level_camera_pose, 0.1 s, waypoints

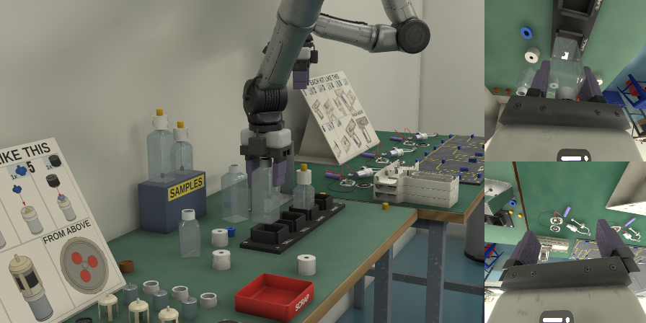R 167 197 1949, 0 100 0, 15 0 99, 94. L 44 336 1368, 0 100 0, 87 0 -49, 48. Base. Camera 479, 0 21 98, 100 2 0
R542549737500600500515500599094 L511584592500600500587500451048 B500500500

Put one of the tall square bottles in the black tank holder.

R542549738500600500515500599094 L513584591500600500588500452043
